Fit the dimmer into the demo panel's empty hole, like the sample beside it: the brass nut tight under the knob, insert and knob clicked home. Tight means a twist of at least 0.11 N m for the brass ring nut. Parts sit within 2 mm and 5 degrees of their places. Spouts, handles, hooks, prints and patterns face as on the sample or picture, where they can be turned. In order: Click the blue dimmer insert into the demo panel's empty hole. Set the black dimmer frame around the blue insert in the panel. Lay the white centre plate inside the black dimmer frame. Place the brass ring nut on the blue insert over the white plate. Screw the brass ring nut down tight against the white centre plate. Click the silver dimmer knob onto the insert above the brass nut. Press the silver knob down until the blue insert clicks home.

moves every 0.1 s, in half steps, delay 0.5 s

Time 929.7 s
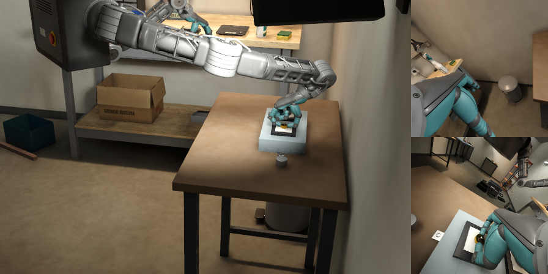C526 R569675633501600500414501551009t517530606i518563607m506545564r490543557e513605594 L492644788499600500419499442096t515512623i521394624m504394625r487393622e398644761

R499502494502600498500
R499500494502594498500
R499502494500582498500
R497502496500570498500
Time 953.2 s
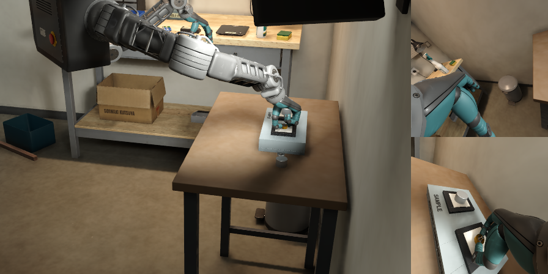C526 R569675631499600500594501534008t517530606i518564608m507543568r490540560e494594556 L493644787499600500419499442096t515512623i521394624m504394625r487393622e398644761

R499500504500604500500
R499502504500602500500m500501499r500502499
R499502504498588500500
R501500504498568500500
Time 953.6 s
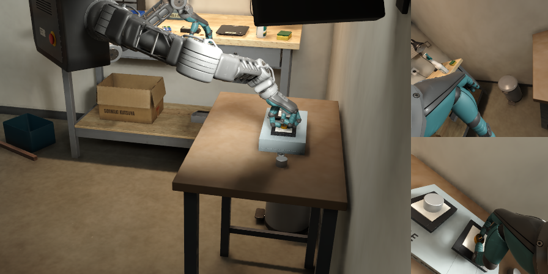C526 R568675631500600500595500469008t517530606i518563608m507544565r490541557e500598564 L493644787499600500419499442096t515512623i521394624m504394625r487393622e398644761

R500500502498540500500
hold
hold
Rt501504498i501494497
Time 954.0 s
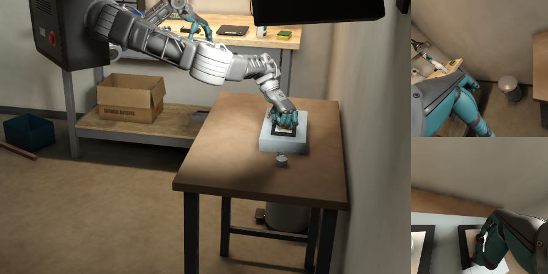C526 R568675632500600501554501416009t517530606i518563608m507545563r490543556e507605578 L492644788499600500419499442096t515512623i521394624m504394625r487393622e398644761

R500498502500496500500t500502499i500498499
R500498500500478500500t500499500i500501500e497484484
R502500500500456500500t500496501i500503500
R502500498500430502500t500494501i500504499
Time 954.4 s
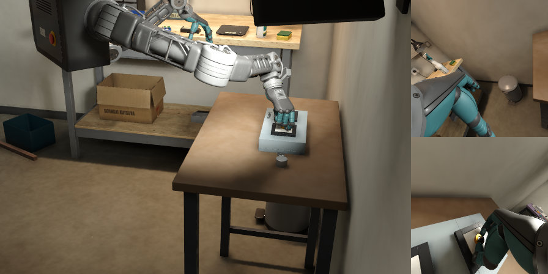C526 R567675632500600500538500408009t517531606i518563608m507545563r490544555e508607582 L492644787499600500419499442096t515512623i521394624m504394625r487393622e398644761

R502502498500410502500
R499502496500400502500t500499499m500500501r500499501
R499500496502398502500t500500499m500499505r500498505
R502498498502398502500m500500506r500497506
R504500499502400500500m500500506r500498507
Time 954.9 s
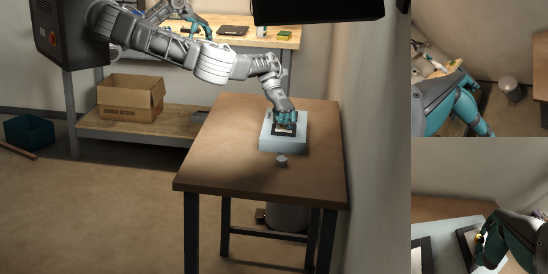C526 R568675632500600500557500418013t517528606i517566608m507545563r490544555e506604577 L493644787499600500419499442096t515512623i521394624m504394625r487393622e398644761

R504500499502406500500m500500505r500499505
R502500500502410502500t500500501m500499505r500500504
R502500500502420502500
R504500499502434500500
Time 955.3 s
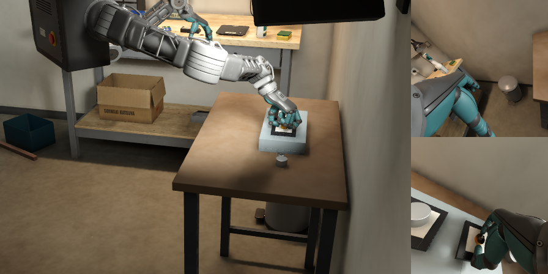C526 R568675631499600499596501473016t517525606i517569607m507544566r490542558e498598562 L492644788499600500419499442096t515512623i521394624m504394625r487393622e398644761

R504498499502456500500
hold
R502498502500494500500
hold
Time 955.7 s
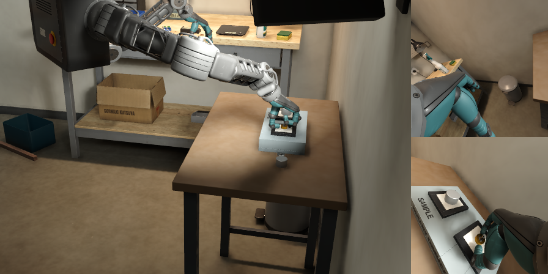C526 R568675632499600499593501537016t517525606i517569607m507544573r490540565e493594556 L492644787499600500419499442096t515512623i521394624m504394625r487393622e398644761

hold
Rt501501500i500499501
Rt501505500i500496501
Ri500495501
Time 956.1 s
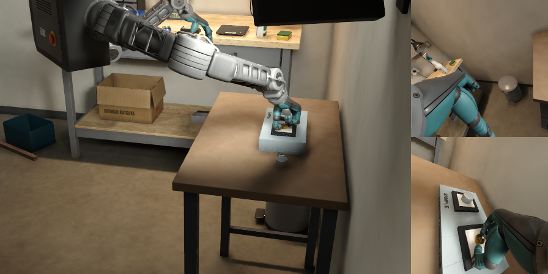C526 R569675631500600500580500560016t517525607i517569607m507544574r490540566e493593555 L493644787499600500419499442096t515512623i521394624m504394625r487393622e398644761

Ri500495500
Rt499498499i500499499
Rt500500499i501497498
Rt500503498i501495497m500500497r500500497
Rt500506498i501493497
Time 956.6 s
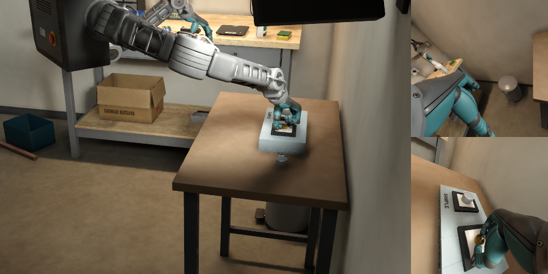C526 R569675632500600499580500560011t518529607i517565608m507544574r490540566e493593556 L493644788499600500419499442096t515512623i521394624m504394625r487393622e398644761

Rm500500497r500500497
R498502498500514500500t501506498i502492497m500500497r500500497
R496502499500534500500i501492497m500500497
R496502499500558500500m500500497r500500497
R496502501500574500500m500500497r500501497
R496502501500584498500m500500497
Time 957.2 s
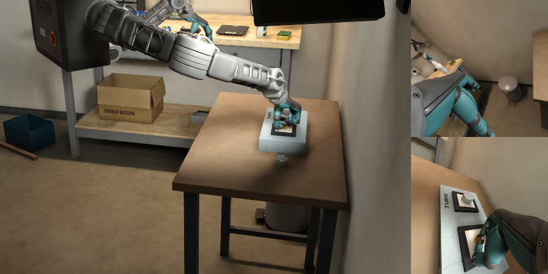C526 R569675632500600499580500560009t517529606i518564607m507544571r490541563e493593556 L493644788499600500419499442096t515512623i521394624m504394625r487393622e398644761

R496502501500594498500e530518536
R496502501500600498500m500500497r500501498
R496500503498602498500
R496502503498602498500
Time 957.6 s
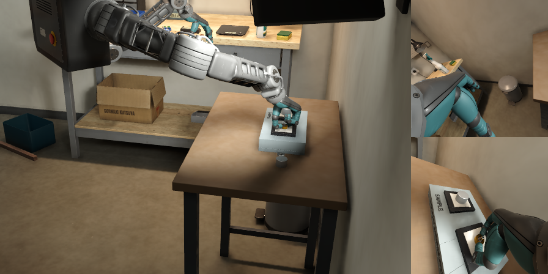C526 R569675631499600500593501536009t517530606i518564608m507544568r490541560e494594557 L493644787499600500419499442096t515512623i521394624m504394625r487393622e398644761

R499502504498604498500m500501499r500501499e542532576
R499502504500598498500
R499500504498582500500
R498500502498560500500
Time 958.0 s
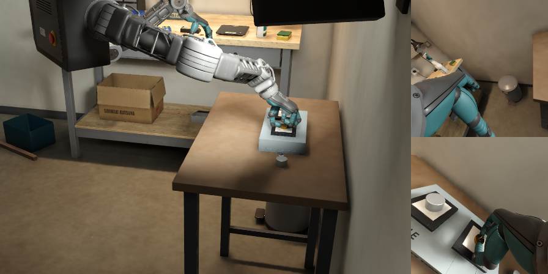C526 R568675631499600500596501472009t517530606i518564608m507544564r490542557e500599565 L493644787499600500419499442096t515512623i521394624m504394625r487393622e398644761

R500500502498532500500
hold
R500502502500502500500
hold
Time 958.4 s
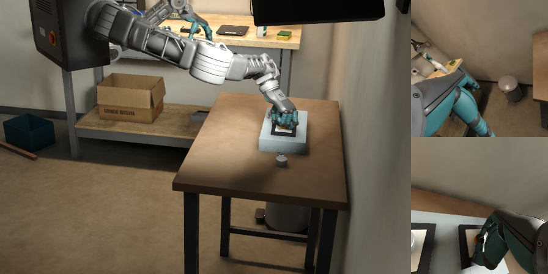C526 R568675632500600501556500417009t517530606i518563608m507545563r490543556e507605579 L492644787499600500419499442096t515512623i521394624m504394625r487393622e398644761

hold
R500500502t501503499i501495498
R500498500500496500500t500501500i500499500
R500498500500478500500t500498500i500501500
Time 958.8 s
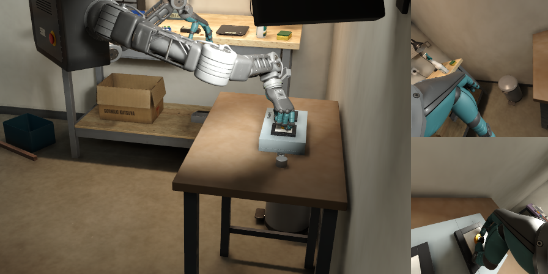C526 R567675632500600500538500408009t517530606i518563608m507545563r490543556e508607583 L492644787499600500419499442096t515512623i521394624m504394625r487393622e398644761

R502500500500456502500t500496501i500504500
R502502498500430502500t500495500i500504499
R502502498500410502500t500497500
R499500496500402500500m500499503r500499502
R501500496502400500500m500499507r500498506
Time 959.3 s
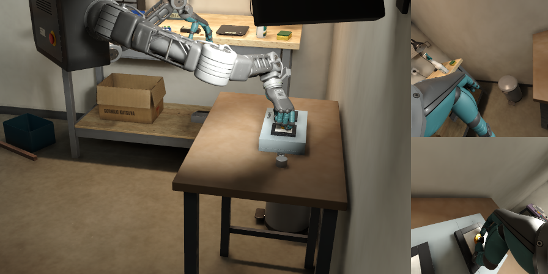C526 R567675632500600500543500410010t517530606i517565609m507545563r490543556e508606581 L493644788499600500419499442096t515512623i521394624m504394625r487393622e398644761

R502500498502400502500m500498507r500497507
R502500500502400502500m500500506r500498506
R504498499502404502500m500500505r500499504
R504500499502410500500r500500503
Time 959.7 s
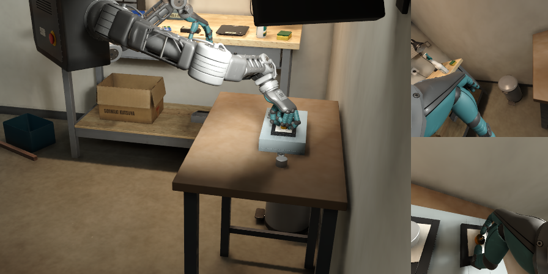C526 R568675632499600499585500448016t517526606i517569608m507545563r490543556e503602569 L492644788499600500419499442096t515512623i521394624m504394625r487393622e398644761

R504500499502420500500
R502500500502434502500
R504498499502458500500
hold
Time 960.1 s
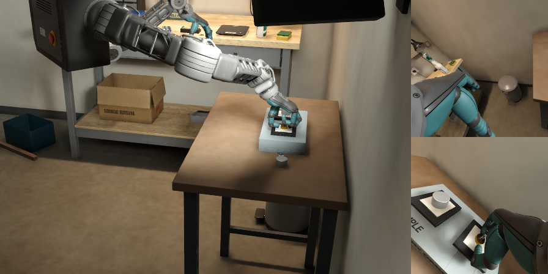C526 R568675632499600499599501514016t517526606i517569608m507543572r490540564e495595558 L492644787499600500419499442096t515512623i521394624m504394625r487393622e398644761

R500500500500496500500
hold
hold
Rt501502500i500498500
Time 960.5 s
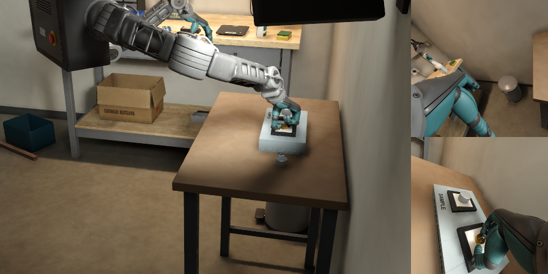C526 R569675632500600500582500557016t517526606i517569608m507543574r490540566e493593555 L493644787499600500419499442096t515512623i521394624m504394625r487393622e398644761

Rt500505500i500495500
hold
Rt500503500i500495500
Ri500501500
Rt500499499i500498499
Rt500502498i501495497m500500497r500500498
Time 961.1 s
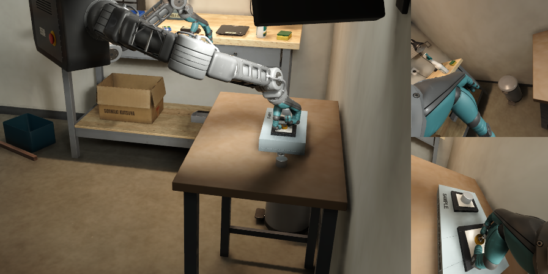C526 R569675631500600500581500558014t517526606i517568608m507543574r490540566e493593555 L493644787499600500419499442096t515512623i521394624m504394625r487393622e398644761

Rt500504498i501492497r500500497
Rt501504498i501493497m500500497
R498502498500514500500t501506498i501493497m500500497r500500497
R498502498500536500500m500500497r500500497
R496502499500560500500i501492497m500500497
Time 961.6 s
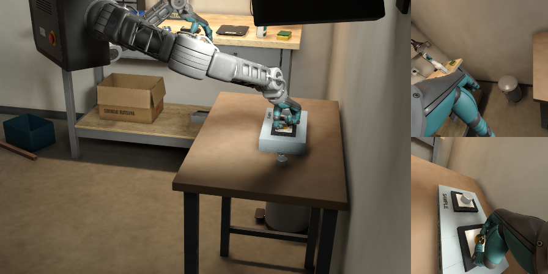C526 R569675632500600500581500558010t517529606i518565608m507543573r490540565e493593555 L493644788499600500419499442096t515512623i521394624m504394625r487393622e398644761

R496502501500576498500m500500497r500500497
R496502501500588498500m500500497e527514530
R496502501500596498500m500500497r500501497
R496502501498600498500
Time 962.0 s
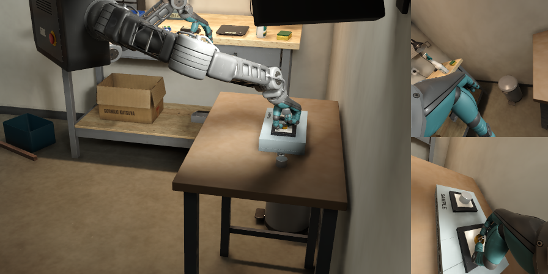C526 R569675631500600500587501549008t517530605i518564607m507543569r490540561e493594556 L493644788499600500419499442096t515512623i521394624m504394625r487393622e398644761

R496502503498600500500m500501498
R498502502498600500500r500501499
R498502502500602500500
R498502502498594498500e536524573
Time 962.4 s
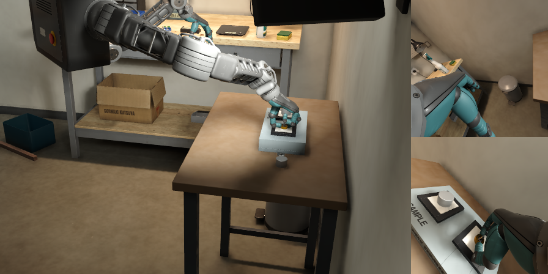C526 R568675631500600500600500492008t518530606i518564608m507543565r490540558e497596560 L493644787499600500419499442096t515512623i521394624m504394625r487393622e398644761

R498502502498576500500r500501499
R498502502498552500500
R498502500500526500500
hold
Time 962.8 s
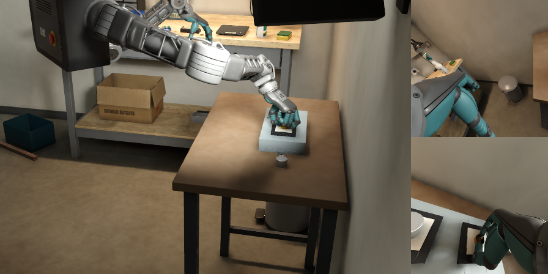C526 R568675632500600501571501430009t517530606i518564608m507544563r490542556e505603573 L492644787499600500419499442096t515512623i521394624m504394625r487393622e398644761

hold
Rt500504498i501494497
R500500500500496502500t500502499i501497499
R500500500500480502500t500499500i500501500
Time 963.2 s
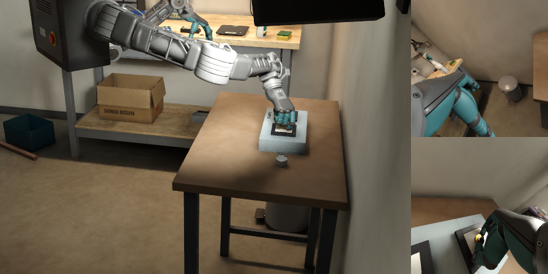C526 R568675632500600500539500408009t518530606i518564608m507544563r490543555e509606582 L493644788499600500419499442096t515512623i521394624m504394625r487393622e398644761

R500500500500458500500t500497501i500503500
R500502498500432500500t499495501i499504500
R502502498500412500500t499496500
R501500496500402502500m500499503r500499503
R502500498500402502500m500500506r500499505
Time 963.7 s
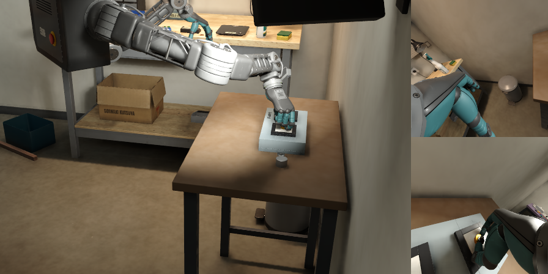C526 R568675632499600501540501408009t518530606i518564608m507544563r490543555e508605581 L493644788499600500419499442096t515512623i521394624m504394625r487393622e398644761

R502500498502402500500m500499507r500499506
R502500500502402500500m500500506r500499506
R502500498502404502500m500500505r500499505
R502500500502408502500r500499503
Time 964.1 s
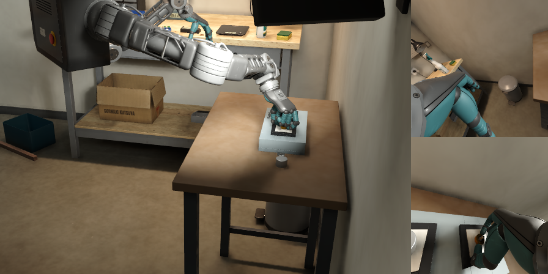C526 R568676632500600500580500439016t517526606i517568608m507544563r490543555e503601569 L492644788499600500419499442096t515512623i521394624m504394625r487393622e398644761

R504500499502422502500
R504500501502438500500
R502500502502462500500i500501500
R502500500500482500500
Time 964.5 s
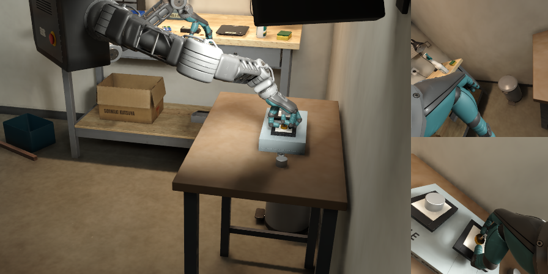C526 R568675631500600499600500504015t517525606i517568608m507543571r490541563e495595558 L492644787499600500419499442096t515512623i521394624m504394625r487393622e398644761

Rr500500501
hold
Rt500503501i500496500m499500501
Rt501505501i501495500
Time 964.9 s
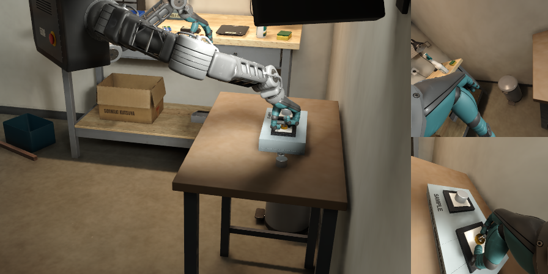C526 R569675632500600500585500552016t517525606i517568608m507544573r490540565e493593556 L493644787499600500419499442096t515512623i521394624m504394625r487393622e398644761

Ri501495500
Ri501495500
Ri499500500
Rt500502497i501494497m500500499
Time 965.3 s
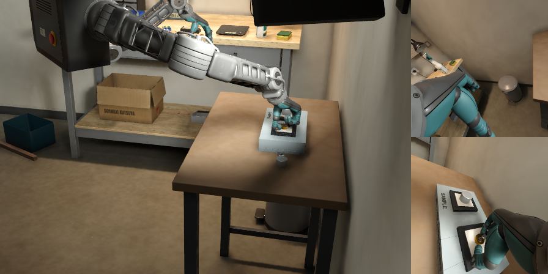C526 R569675631500600499583501556015t517526606i517568608m506544574r490540566e493593556 L493644787499600500419499442096t515512623i521394624m504394625r487393622e398644761

Rt501511494i502487493m500500497r500500497
Rt502518490i504481488
R498500500500502500500i504481488m501500497r500500497
R498500500500518500500t502520490i504479487m501500497r500500497
R496500501500538500500m500500497
R496502501500562500500m500500497r500500497
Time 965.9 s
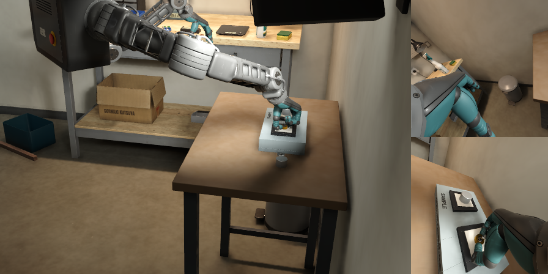C526 R569675631500600499583500556008t518530606i518564608m506544574r490540566e493594556 L493644788499600500419499442096t515512623i521394624m504394625r487393622e398644761

R494502501500578498500m500500497r500500497
R494502503500590498500e527518532
R496502503500596498500m500500497r500501498
R496502503500598498500
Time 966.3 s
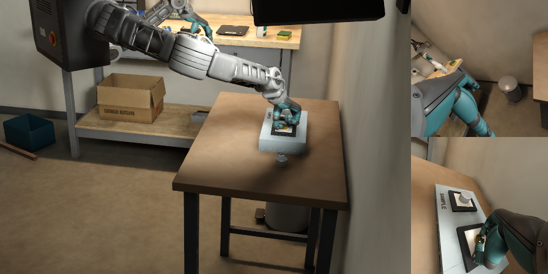C526 R569675631500600499587501549008t518531606i519563608m507544569r490540561e493594556 L493644787499600500419499442096t515512623i521394624m504394625r487393622e398644761

R497502505500600500500e543530564
R499502504500600500500m500501498r500501499
R499502504498600500500
R499502504498588498500
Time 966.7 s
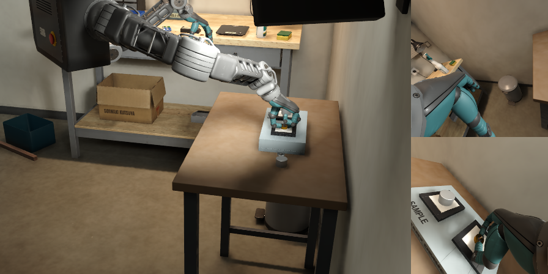C526 R568675631500600500600500496007t518531606i519563608m507544566r490540558e498597561 L493644787499600500419499442096t515512623i521394624m504394625r487393622e398644761

R501502504498572498500t502519490r500501499
R501502504500546500500
R500502502500522500500
hold
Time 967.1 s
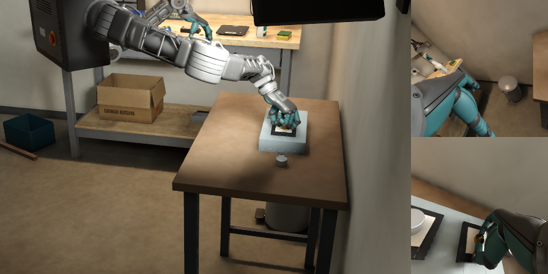C526 R568675631500600501574501433008t518531606i519563608m507544563r490542557e505603574 L492644787499600500419499442096t515512623i521394624m504394625r487393622e398644761

hold
Rt502514494i502484491
R502500502500496502500t500504499i500495498
R502500502500478502500t500499500i499501500
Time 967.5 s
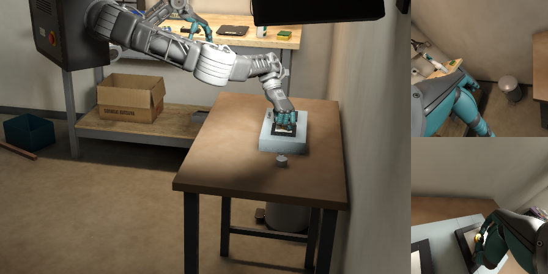C526 R567676632500600501539501408008t518531606i519563609m507545563r490543556e508607582 L492644787499600500419499442096t515512623i521394624m504394625r487393622e398644761

R502500500500452500500t500496501i498504500e491478467
R502500498500424500500t500494500i499505499
R502500498500406502500i500504500
R501502496500396502500t499498500i499503500m500500502r500499502
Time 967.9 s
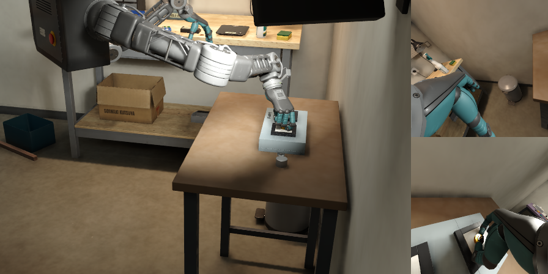C526 R567675632500600500539500408008t518531606i522563609m507545563r490543556e508607582 L492644787499600500419499442096t515512623i521394624m504394625r487393622e398644761

R502500498500392502500i499501500m500499506r500499505
R502500498500392500500r500498506
R502500500502394502500i499500500m500499506r500499505
R502500498502406502500m500500505r500499504
